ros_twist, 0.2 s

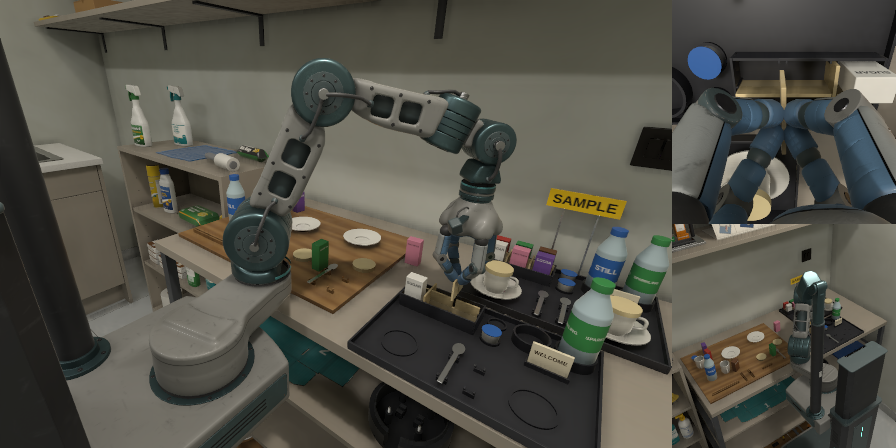R 474 -260 968, 0 1 -100, 70 71 0, 6, tips 0 -13 156, 12 0 157, 0 13 156, -13 0 156. Base. Camera -156 -414 1319, 74 55 -39, 60 -80 3

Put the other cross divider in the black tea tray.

twist: {linear: {x: 0.002, y: -0.003, z: -0.009}, angular: {x: 0.00, y: 0.00, z: 0.00}}
gripper: {position: 0.000}
thumb: {thumb_x: 0.000, thumb_y: 0.000, thumb_z: 0.000}
index: {index_x: 0.000, index_y: 0.000, index_z: 0.000}
middle: {middle_x: 0.000, middle_y: 0.000, middle_z: 0.000}
ring: {ring_x: 0.000, ring_y: 0.000, ring_z: 0.000}
cmd_vel: {linear: {x: 0.000, y: 0.000}, angular: {z: 0.00}}
